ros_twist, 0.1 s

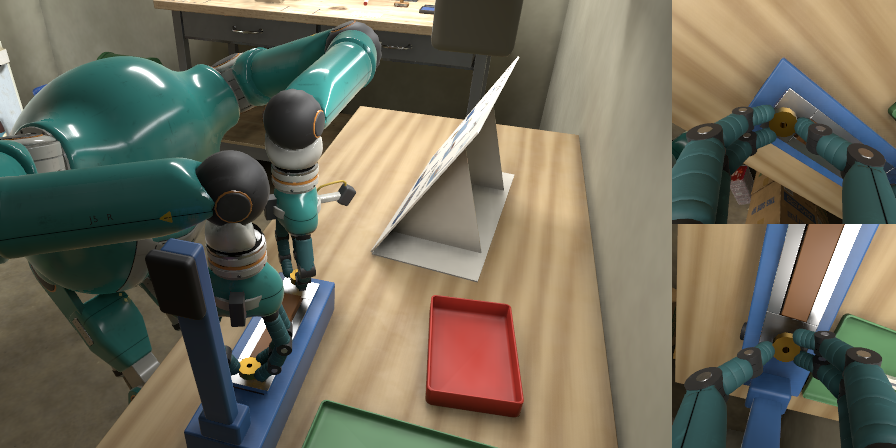R 534 -264 94, 0 0 -100, 80 60 0, 16, tips 0 -17 145, 12 16 146, -12 16 147. L 483 -92 94, 0 1 -100, 78 -63 0, 16, tips 0 18 145, 12 -17 146, -12 -14 146. Base. Camera 859 -596 588, -44 71 -55, 84 54 2

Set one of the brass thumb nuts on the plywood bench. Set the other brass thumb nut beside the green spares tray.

right_twist: {linear: {x: 0.000, y: 0.000, z: 0.000}, angular: {x: 0.00, y: -0.01, z: 2.11}}
right_gripper: {position: 0.001}
right_thumb: {thumb_x: 0.000, thumb_y: -0.020, thumb_z: 0.011}
right_index: {index_x: 0.000, index_y: 0.018, index_z: 0.008}
right_middle: {middle_x: 0.000, middle_y: 0.020, middle_z: 0.010}
left_twist: {linear: {x: 0.005, y: -0.003, z: 0.001}, angular: {x: -0.04, y: -0.06, z: 2.15}}
left_gripper: {position: 0.002}
left_thumb: {thumb_x: 0.000, thumb_y: 0.000, thumb_z: 0.000}
left_index: {index_x: 0.000, index_y: 0.000, index_z: 0.000}
left_middle: {middle_x: 0.000, middle_y: 0.000, middle_z: 0.000}
cmd_vel: {linear: {x: 0.000, y: 0.000}, angular: {z: 0.00}}
